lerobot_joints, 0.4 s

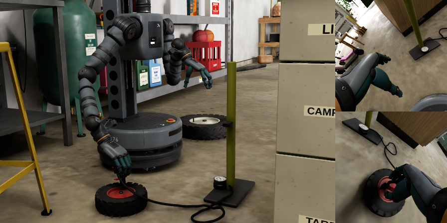R joints -30 34 19 60 106 -33 -77, 205 -460 128, 2 8 -100, 100 -7 1, 41, tips 15 19 124, 21 75 125, 4 75 125, -13 75 121, -27 79 109. L joints 8 1 -47 136 -22 -114 34, 322 16 414, 0 0 -100, -100 0 0, 96, tips 15 12 123, 21 -106 124, 4 -106 125, -13 -107 122, -28 -104 102. Torso joints 250. Camera 1063 -1627 670, -47 86 -21, 88 48 -3
{"right_j1.pos": -30.4, "right_j2.pos": 34.4, "right_j3.pos": 19.2, "right_j4.pos": 59.9, "right_j5.pos": 106.3, "right_j6.pos": -32.6, "right_j7.pos": -77.0, "right_grip.pos": 43, "right_thumb_x.pos": 14.8, "right_thumb_y.pos": 18.8, "right_thumb_z.pos": 124.0, "right_index_x.pos": 21.0, "right_index_y.pos": 74.9, "right_index_z.pos": 125.2, "right_middle_x.pos": 4.1, "right_middle_y.pos": 74.7, "right_middle_z.pos": 125.3, "right_ring_x.pos": -12.7, "right_ring_y.pos": 75.3, "right_ring_z.pos": 121.2, "right_little_x.pos": -27.2, "right_little_y.pos": 79.1, "right_little_z.pos": 108.7, "left_j1.pos": 8.4, "left_j2.pos": 0.9, "left_j3.pos": -47.1, "left_j4.pos": 136.1, "left_j5.pos": -21.8, "left_j6.pos": -113.6, "left_j7.pos": 34.4, "left_grip.pos": 100, "left_thumb_x.pos": 15.1, "left_thumb_y.pos": 12.0, "left_thumb_z.pos": 123.1, "left_index_x.pos": 21.1, "left_index_y.pos": -105.7, "left_index_z.pos": 124.2, "left_middle_x.pos": 4.0, "left_middle_y.pos": -106.2, "left_middle_z.pos": 125.3, "left_ring_x.pos": -12.6, "left_ring_y.pos": -106.9, "left_ring_z.pos": 121.5, "left_little_x.pos": -28.2, "left_little_y.pos": -104.4, "left_little_z.pos": 102.2, "t1.pos": 249.5}

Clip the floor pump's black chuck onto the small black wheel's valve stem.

{"right_j1.pos": -48.2, "right_j2.pos": 41.9, "right_j3.pos": 21.2, "right_j4.pos": 81.0, "right_j5.pos": 104.5, "right_j6.pos": -25.4, "right_j7.pos": -58.7, "right_grip.pos": 54, "right_thumb_x.pos": 14.7, "right_thumb_y.pos": 11.3, "right_thumb_z.pos": 124.1, "right_index_x.pos": 21.1, "right_index_y.pos": 82.5, "right_index_z.pos": 125.3, "right_middle_x.pos": 4.1, "right_middle_y.pos": 82.8, "right_middle_z.pos": 125.4, "right_ring_x.pos": -12.7, "right_ring_y.pos": 83.0, "right_ring_z.pos": 121.2, "right_little_x.pos": -27.7, "right_little_y.pos": 85.6, "right_little_z.pos": 108.8, "left_j1.pos": 8.2, "left_j2.pos": 1.0, "left_j3.pos": -47.0, "left_j4.pos": 136.1, "left_j5.pos": -21.8, "left_j6.pos": -113.4, "left_j7.pos": 34.5, "left_grip.pos": 100, "left_thumb_x.pos": 15.1, "left_thumb_y.pos": 12.0, "left_thumb_z.pos": 123.1, "left_index_x.pos": 21.1, "left_index_y.pos": -105.7, "left_index_z.pos": 124.2, "left_middle_x.pos": 4.0, "left_middle_y.pos": -106.2, "left_middle_z.pos": 125.3, "left_ring_x.pos": -12.6, "left_ring_y.pos": -106.9, "left_ring_z.pos": 121.5, "left_little_x.pos": -28.2, "left_little_y.pos": -104.4, "left_little_z.pos": 102.2, "t1.pos": 250.3}
